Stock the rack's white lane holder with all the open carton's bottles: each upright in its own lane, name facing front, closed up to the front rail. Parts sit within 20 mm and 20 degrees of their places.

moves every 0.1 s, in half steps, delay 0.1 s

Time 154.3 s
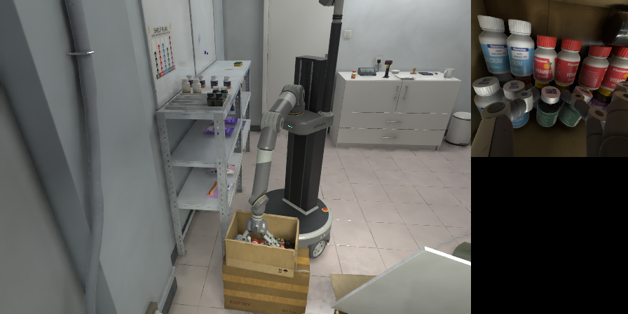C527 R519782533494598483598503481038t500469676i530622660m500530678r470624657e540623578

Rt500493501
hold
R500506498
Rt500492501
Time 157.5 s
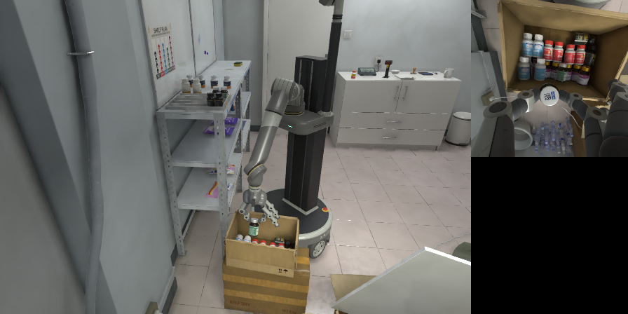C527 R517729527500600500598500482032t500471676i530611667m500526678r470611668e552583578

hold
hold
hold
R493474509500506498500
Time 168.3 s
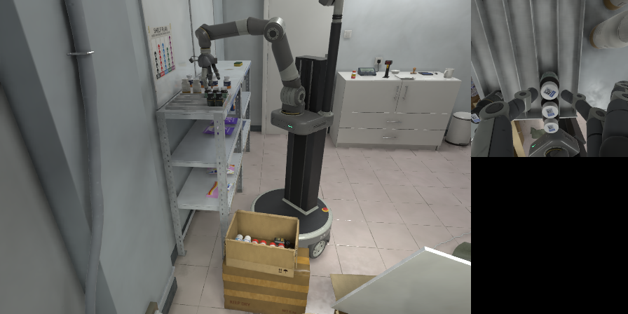C527 R455598679500600500523500597044t500466676i530620661m500533678r470625657e549523648

hold
R500500502i500503497
Ri500503497
Ri500503497
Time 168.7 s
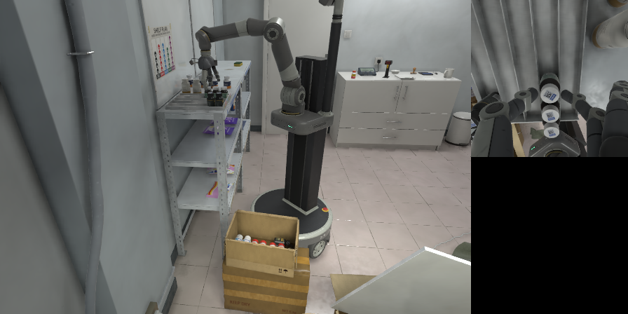C527 R455600679500600500523500597044t500466676i530618663m500533678r470625657e549523647

R496500502i500503497
R494500506i500503497
R496500506
Ri500505496
hold
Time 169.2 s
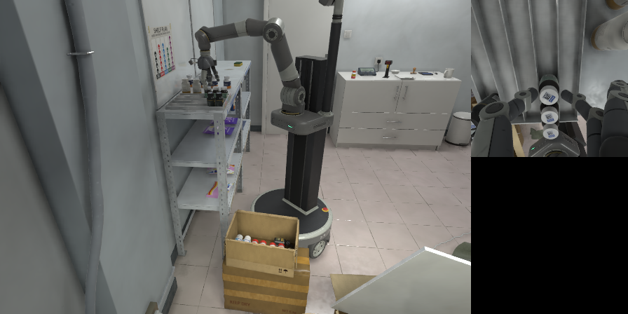C527 R454600680500600501523499597044t500466676i530616665m500533678r470625657e548524647

hold
Rt500504500i500506494m500495500
Rt500505500m500494500
Rt500505500m500494500
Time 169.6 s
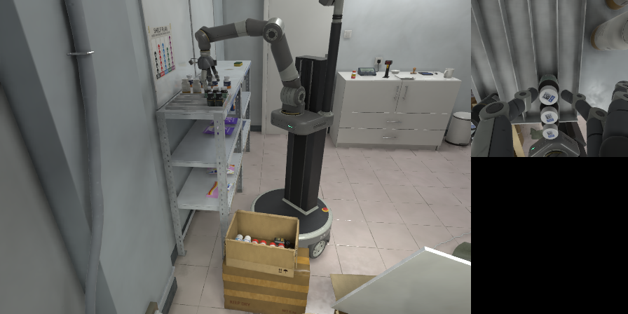C527 R454600680500600501523499597043t500466676i530621660m500532678r470625657e548524647

Rt500505500i500504496m500494500
Rt500505500m500494500
Rt500501500m500498499
Rt500503499i500503498m500495498r500496503
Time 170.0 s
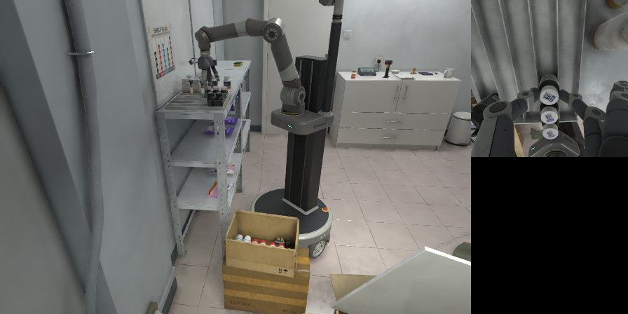C527 R455600680500600501523499597032t500471676i530620661m500526679r470625657e548524647

Ri500501500r500493506
R500500500498502500500t500504499i500499501m500494499r500493506
R500496500498508500500t500504499i500497502r500494505
R500494500500516500500i500497502r500493505
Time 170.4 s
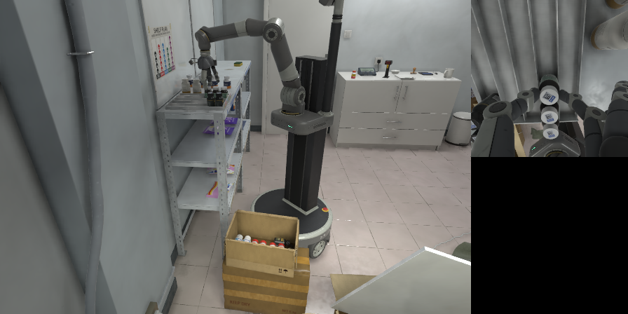C527 R455600680500600500524500597032t500471676i530620661m500526678r470618662e547524647

R500496498500522500500
R502498498500524500500i500495503m500494498r500495503
R502498500500526500500i500494504
R500500498500526500500
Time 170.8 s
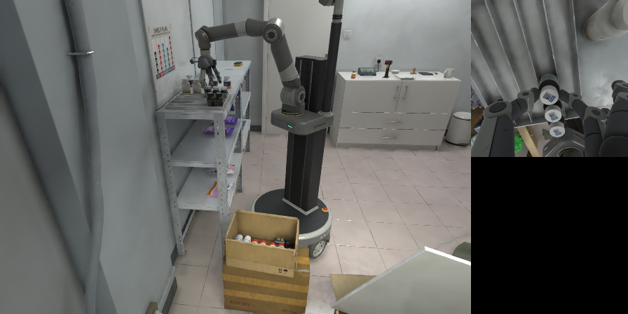C527 R455599680500600500540500591032t500471676i530615665m500526679r470612667e547524646

R500500498500526500500
R502500498500526500500
R502498500500526500500
R502500500500526500500
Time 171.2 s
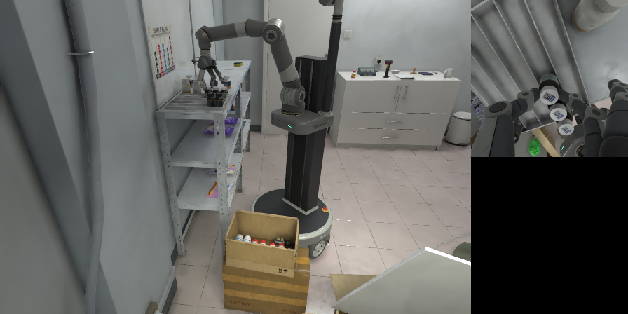C527 R455599679500600500558500581031t500471676i530612667m500525679r470610667e547524644

R500500498500526500500
R502500498500526500500
R502500500500526500500
R502500500500524500500
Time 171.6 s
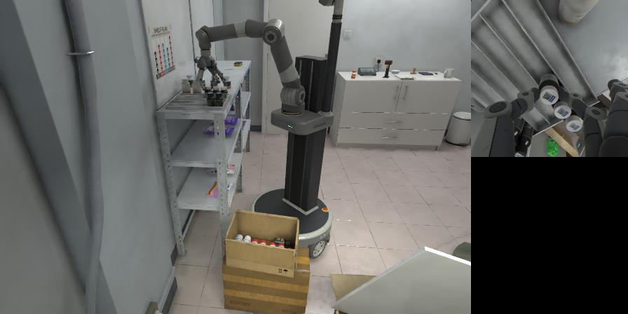C527 R455599679500600500573500568031t500471676i530612667m500525679r470610667e547525642

R500502500500520500500
R500504500500516500500
R500504498
hold
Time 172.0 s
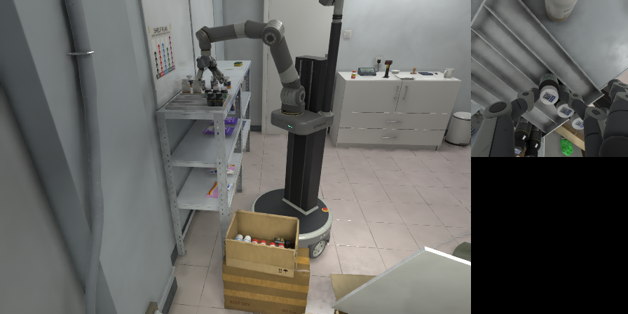C527 R455600679500600500582500557031t500471676i530612667m500525679r470610667e546526640

hold
Rt500503499i500499501m500496499
Rt500501500i500499500m500499500
Rt500499500i500501500m500501500
Rt500498500i500501499m500502500
Rt500496500m500503500
Rt500496500m500503500
Rt500498500i500502499m500504500r500502499
Ri500507495r500508495
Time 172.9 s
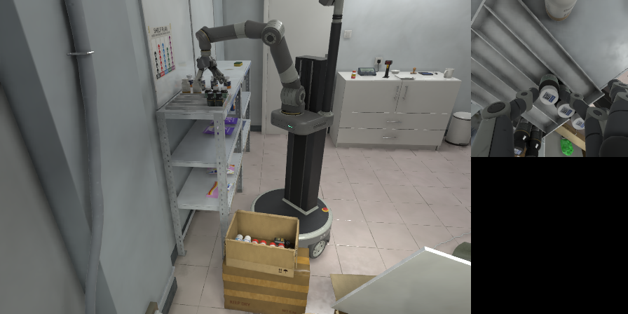C527 R455600679500600500582500557039t500467676i530612667m500529679r470611667e546526639

R500496500t500501500i500509493m500501500r500510493
R500472500i500509493r500509493
R502446498500498500500i500507495r500506495
R509438483500488500500m500500499r500504496
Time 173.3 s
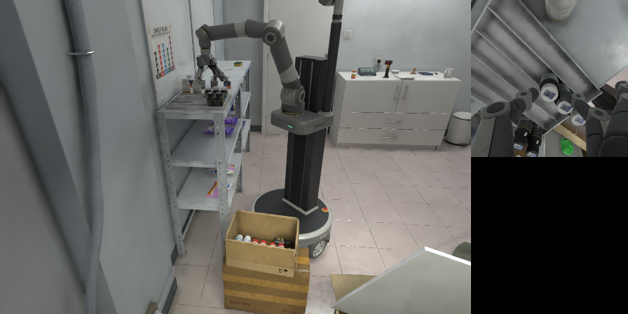C527 R455595679500600500582501557041t500467676i530621660m500531679r470621660e546526640

R515444459500472498500i500502498r500503498
R526468428498452500500
R534492404498436500500r500501499
R538502395498430500500
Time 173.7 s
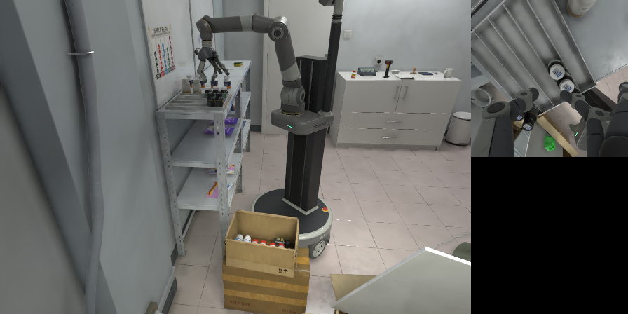C527 R460586667499600499563501577040t500467676i530624657m500531678r470625657e554522644

R538502395498430500500
R538502397498430502500
R540502397498430502500
R542502397498430502500
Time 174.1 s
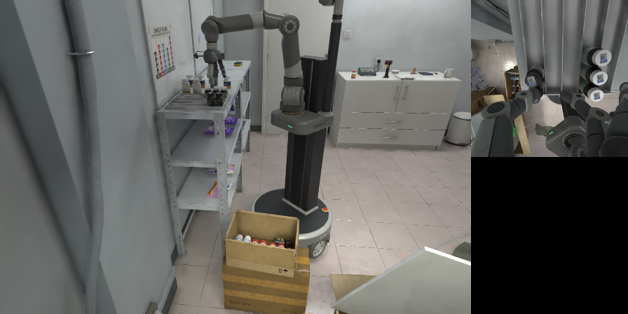C527 R468587644499600498514502599040t500467676i530625657m500531678r470624657e567518653

R540502395498430502500
R540502397498430502500
R540502397498430502500
R540504395496430502500
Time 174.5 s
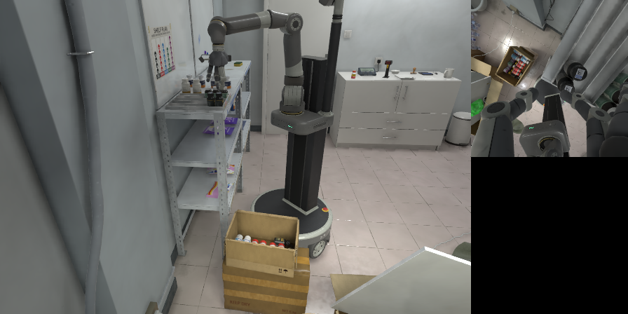C527 R477587621498600497461502592040t500467676i530625657m500531678r470624657e571516658

R538506397498432502500
R536514401498432504500
R536524403498430504500
R533540408498430504500
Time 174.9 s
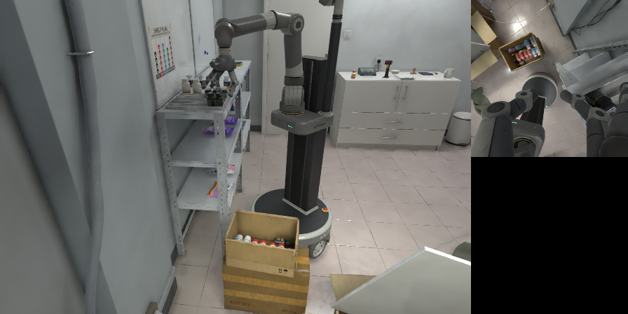C527 R485589601498600495423502564040t500467676i530625657m500531678r470624657e571517654

R531552412496430506500
R531562418496432506500e503506458
R530568424498432506500e504510454
R526578432498430506500
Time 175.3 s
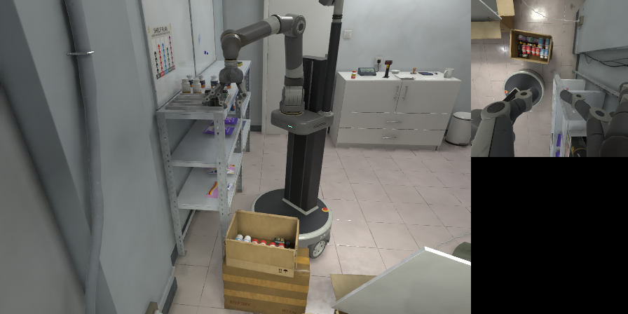C527 R493601580498600493400499508040t500467676i530625657m500531678r470624657e572518645

R518588445498432506500
R513596459497432508500
R513602467497432508500
R512606473497432508500
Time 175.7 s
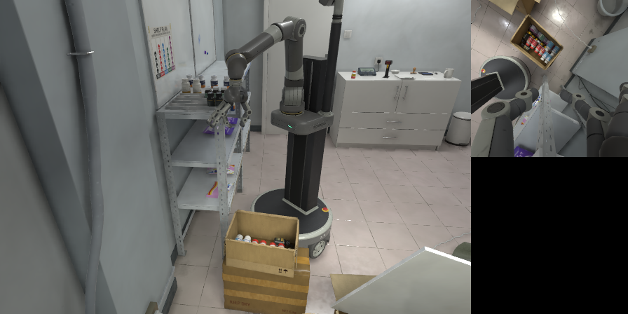C527 R497621568498600492411494455040t500467676i530625657m500531678r470624657e571521635

R510608475497430508500
R510606475497430508500
R510606475497432510500
R510608475497432510500
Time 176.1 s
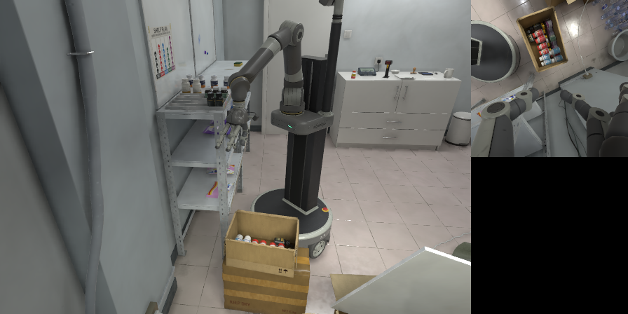C527 R500645561498599490447490416040t500467676i530625657m500531678r470624657e566525626

R510610475497432510500
R510612475499432510500
R510614473499432510500e456544448
R510618471497430510500e450552448
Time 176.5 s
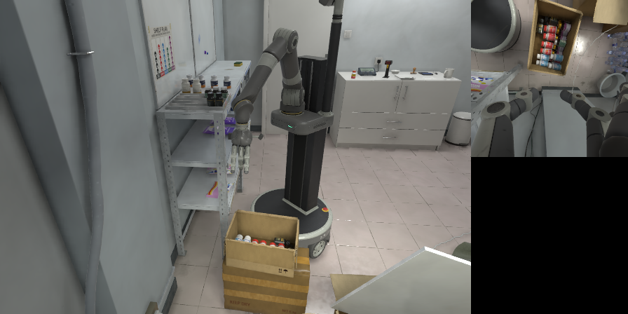C527 R503669555497599489498488401040t500467676i530625657m500531678r470624657e558533616

R512622471497430510500
R512624471497432510500
R513624469497432512500
R513624469499432512500
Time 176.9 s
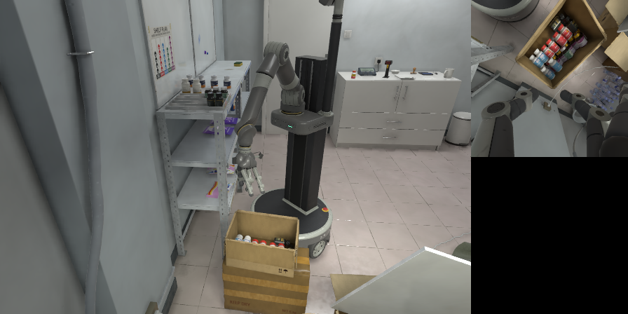C527 R506696548497599487550490414040t500467676i530625657m500531678r470624657e546546604

R514626471499432512500
R514626471497432512500
R512624471497434512500
R508618477497446510500
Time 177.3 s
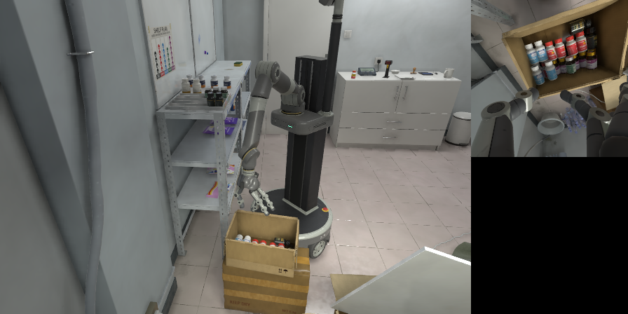C527 R510723541496599485587496451040t500467676i530625657m500531678r470624657e536566594

R505612484497462508500
R501602492498480506500
R500596498498492502500
R498590502
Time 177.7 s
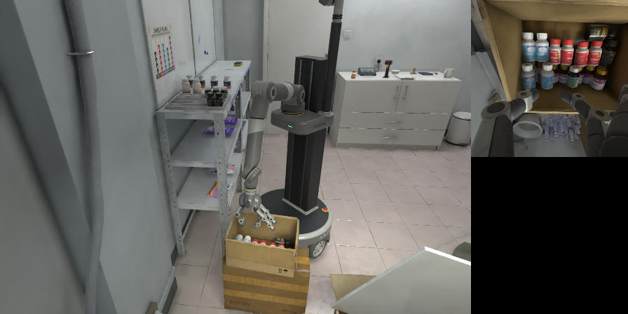C527 R511747537496599484597500475040t500467676i530625657m500531678r470624657e531587587

R496586504
R494574504
R490558503
R490530503
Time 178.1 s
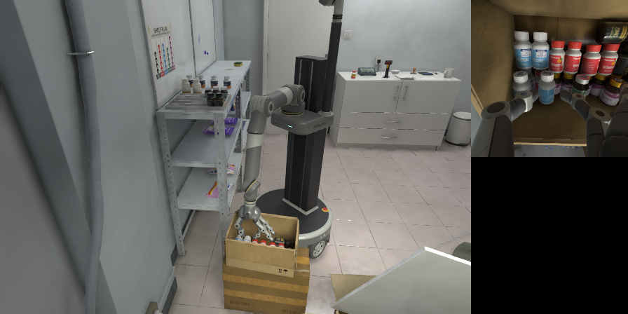C527 R510765537496599483597499475040t500467676i530625657m500531678r470624657e528604585

R496510504
hold
hold
R498520500
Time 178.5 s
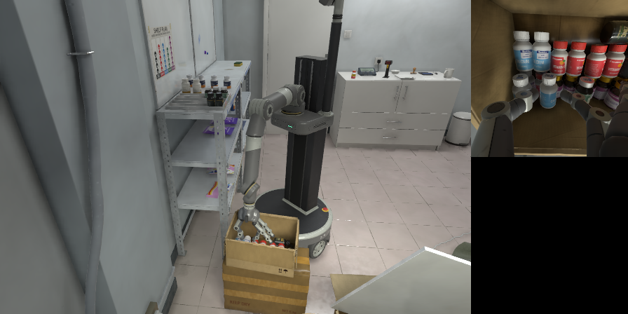C527 R509767538496598483597500475040t500467676i530625657m500531678r470624657e527608585

R498542500
R498550502
R498544500
R500534500
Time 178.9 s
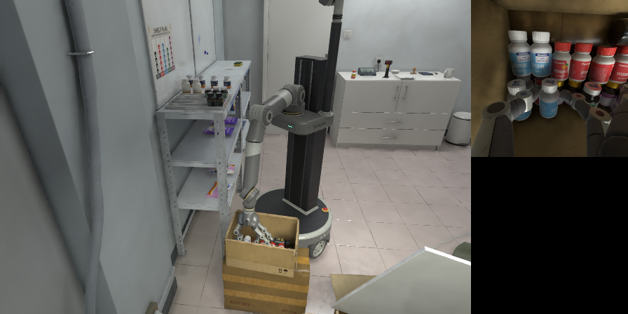C527 R509775538496598483597500475040t500467676i530625657m500531678r470624657e527616585

R500526500
R500520500
R500518502
hold
